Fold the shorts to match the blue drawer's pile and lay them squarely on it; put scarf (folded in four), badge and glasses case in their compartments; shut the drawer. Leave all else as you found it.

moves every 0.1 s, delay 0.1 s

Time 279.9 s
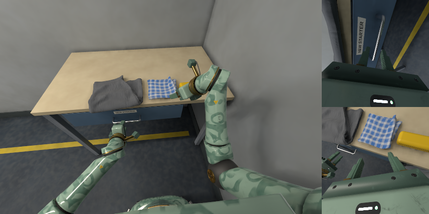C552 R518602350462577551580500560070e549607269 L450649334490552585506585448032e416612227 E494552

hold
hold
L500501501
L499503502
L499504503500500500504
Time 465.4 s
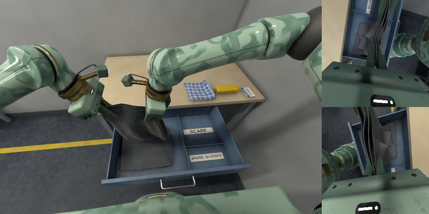C552 R487594309471596497490499599006e573524312 L462587306542591505511500401007e379558267 E494552

B473516501
R498498495500500500500 B468519501
B469518501
R501500501 B476514500
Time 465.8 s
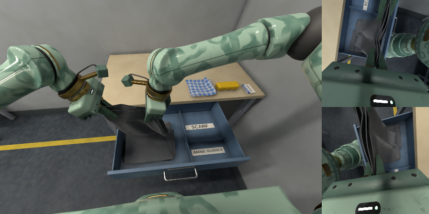C552 R487593309471596497490500599006e573524312 L462587307542591505511500401007e379558267 E494552

B488506500
hold
hold
hold
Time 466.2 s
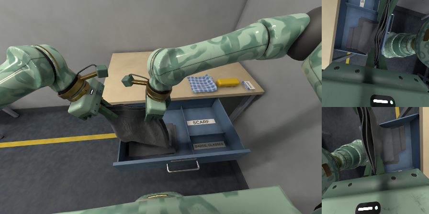C552 R487594309471596497490500599006e573524313 L462587307542591505511500401007e379558268 E494552

hold
hold
hold
hold
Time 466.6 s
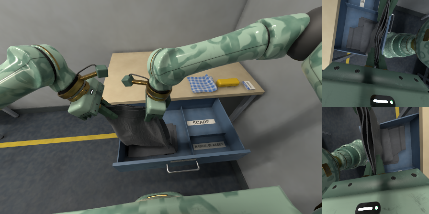C552 R487594309471596497490500599006e574524313 L462587307542591505511500401007e379558268 E494552

hold
L500499499
hold
hold
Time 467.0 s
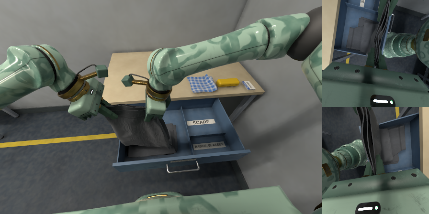C552 R487594309471596497490500599006e574524313 L462587307542591505511500401007e379558268 E494552

hold
hold
hold
hold
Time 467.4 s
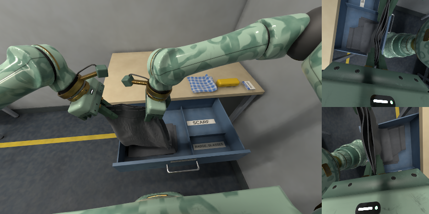C552 R487594309471596497490500599006e574524313 L462587307542591505511500401007e379558268 E494552

hold
hold
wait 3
R500499502 L500498502
R501498505 L500497505
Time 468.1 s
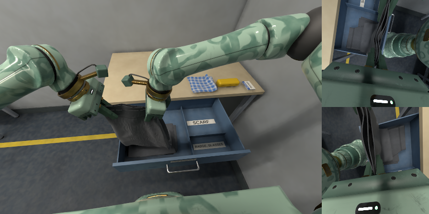C552 R487594309471596497490500599006e574524313 L462587307542591505511500401007e379558269 E494552

R501496509 L501497509
R501495511 L501497511
R501495512 L501496512500500499500
R500496511 L501496512
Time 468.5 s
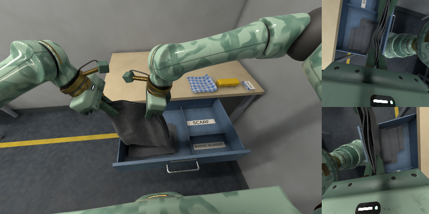C552 R487592314471596497490500599006e574524313 L462586311542591505511500401007e381557271 E494552

R500495512 L501496512
R501495512 L500496512
R501496512 L500496512
R501497512 L501497512
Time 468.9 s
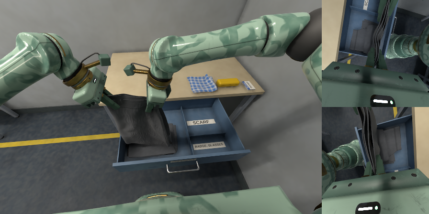C552 R487591319471596497490500599006e574525313 L462584316543590505511500401007e383557274 E494552

R501497512 L501497512
R501498512 L500498512
R500498512 L500498512
R500498512500500500500 L500499512
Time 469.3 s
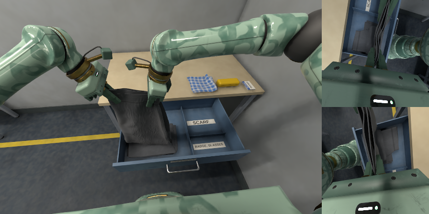C552 R488590324471596497490500599006e574526313 L462583322543590505511500401007e385556276 E494552

R500498512 L501499512
R500498512 L500498512
R500498512500500500500 L500498512500500499500
R500498512 L500499512
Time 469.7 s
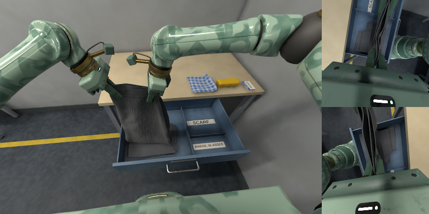C552 R487590330471596497490500599006e573527313 L462583327543590505511500401007e388556279 E494552

R501498513 L500499513500500500500
R501498513 L500498513
R500498512 L501498512
R500499511 L500498511
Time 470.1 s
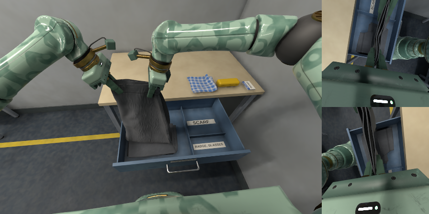C552 R487589336471596497489500599006e571528314 L462583333543590504510499401007e391555282 E494552

R500498510 L500499510
R500498508 L500499508
hold
hold
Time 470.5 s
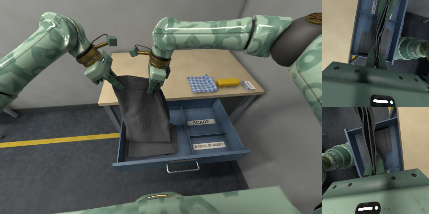C552 R487589340471596497490500599006e570528314 L462582337543590504511500401007e392555283 E494552

hold
hold
hold
hold
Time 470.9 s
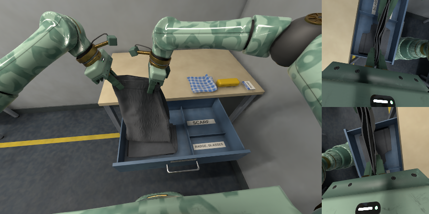C552 R487589340471596497490500599006e570528314 L462582337543590504511500401007e392555283 E494552

hold
hold
hold
hold
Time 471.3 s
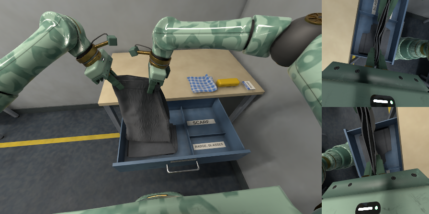C552 R487589340471596497490500599006e570528314 L462582337543590504511500401007e392555283 E494552

hold
hold
hold
hold
hold
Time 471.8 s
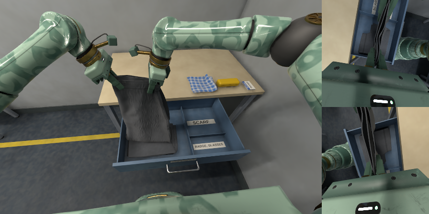C552 R487589340471596497490500599006e570528314 L462582337543590504511500401007e392555283 E494552

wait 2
R500498503 L500499503
R500498506 L500498506
R500498509 L500498509
R499497511 L499498511
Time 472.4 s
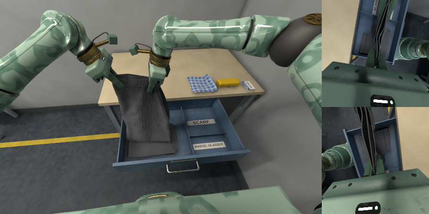C552 R487589342471596497490500599006e569529314 L462582340543590504511500401007e394554284 E494552

R499497512 L498497512
R499497513 L499497512
R499497513 L499497512
R499497512 L499498512
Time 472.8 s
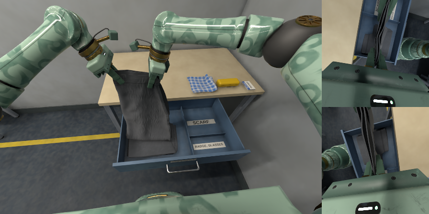C552 R487588348471596497490500599006e566530314 L461581345543590504511500401007e397553287 E494552

R499497512 L499498512
R499497513 L499497513
R498496513 L499497513
R499497512 L499497512
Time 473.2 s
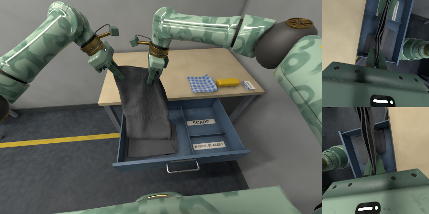C552 R486587353471596497489500599006e562531315 L461580351543590504510500401007e400552290 E494552

R499497510 L499498510
R499497507 L500498507
R500498504 L500498503
hold
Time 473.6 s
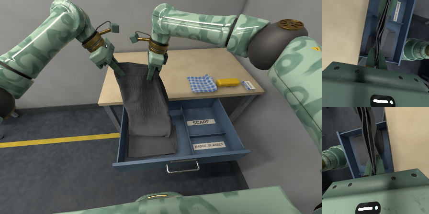C552 R486586357471596497490500599006e559531315 L461580354543590504511500401007e403551291 E494552

hold
hold
hold
hold
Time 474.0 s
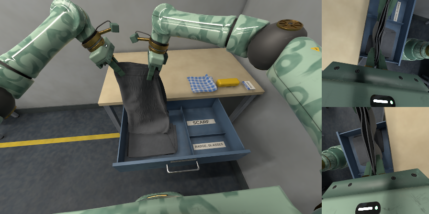C552 R486586357471596497490500599006e559531315 L461580354543590504511500401007e403551291 E494552

hold
hold
hold
hold
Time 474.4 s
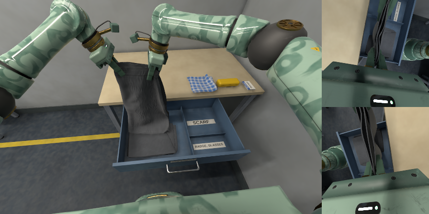C552 R486586357471596497490500599006e559531315 L461580354543590504511500401007e403551291 E494552

hold
hold
hold
hold
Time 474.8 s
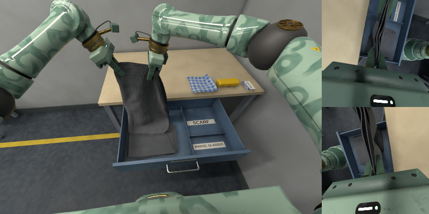C552 R486586357471596497490500599006e559531315 L461580354543590504511500401007e403551291 E494552

hold
hold
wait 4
R500498502 L500499502
R500496504500500499500 L500498505
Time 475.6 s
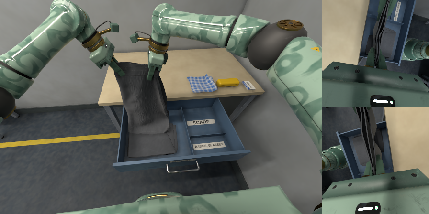C552 R486586357471596497490500599006e559531315 L461580354543590504511500401007e403551291 E494552

R500495507 L500496508
R500495510 L499495509500501499500
R500494511 L500495511
R500494511500500499500 L500495511501500499500
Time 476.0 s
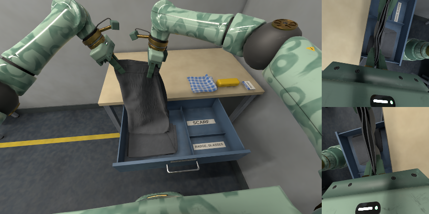C552 R485585361472596497490500599006e555531315 L460578358544590504510499400007e407549294 E494552

R500494511 L500495511
R499494510 L499495510
R499494510501500499500 L499495510
R500494511 L500495511500500499500
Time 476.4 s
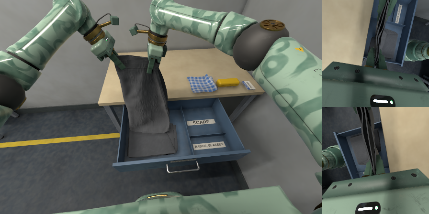C552 R485583366473596497490500599006e548531314 L460577363545589504510500400007e411546296 E494552

R500494511 L500495511
R500495510 L500496510
R500495508 L500496508
R500496506500500499500 L500496506501500500500
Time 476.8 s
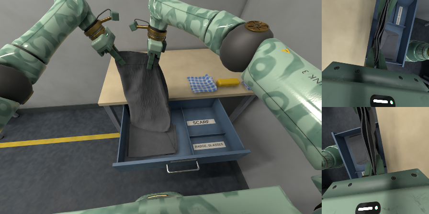C552 R485581370474597497490500599006e540531312 L460575368546589504510500400007e416543298 E494552

hold
hold
hold
hold
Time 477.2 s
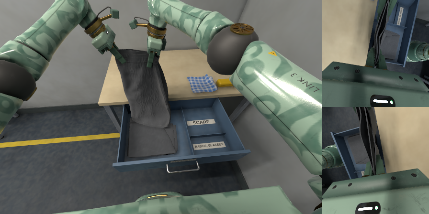C552 R485580372475597497490500599006e535532311 L460574369546589505510500400007e417543298 E494552

hold
R500498499
hold
hold
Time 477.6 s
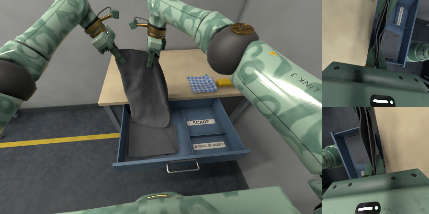C552 R485580372475597497490500599006e535531311 L460574369546589505510500400007e417543298 E494552

hold
hold
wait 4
R498497499500500499500 L498499499500500499500
R496496498501500498500 L495499498500500497500
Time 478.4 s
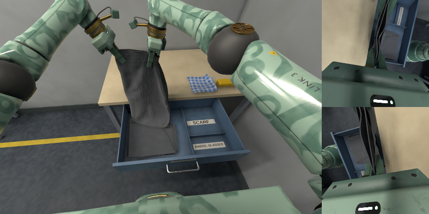C552 R485580372476597497490500599006e533531310 L460574369546589505510500400007e417543298 E494552

R493495496501500497500 L492498497500499496500
R493495495500500497500 L493498495500499496500
R494495493500500497500e497498497 L494498493500500497500
R496495490e522497508 L495498491500500498500
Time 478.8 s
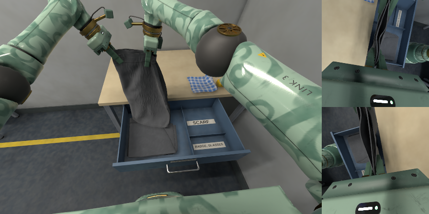C552 R482578370480598498490500599006e529530308 L457574368551586505511500401007e413545297 E494552

R499496488 L498498489
R501497485 L500499486
R500498484 L500499485
R500498484 L500498485
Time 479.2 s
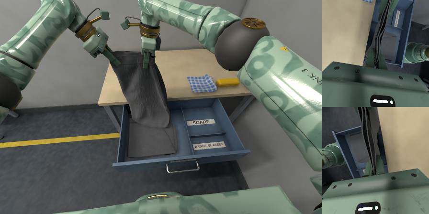C552 R482578364481598499490499599006e542529312 L456574362551586505511500401007e406548293 E494552

R500499485 L500499485
R501499486 L501500485
R501499485 L501500485
R501500485 L501500484
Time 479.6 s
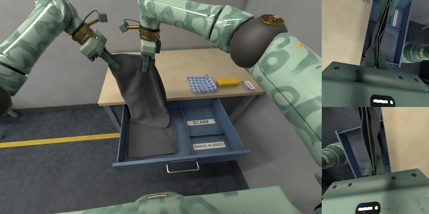C552 R482578358480598498490499599006e549529314 L456574356551586505511500401007e401550290 E494552

R502500485 L501500485
R502500485 L502501485
R502500485 L502501485
R501501485 L502501485500500500500
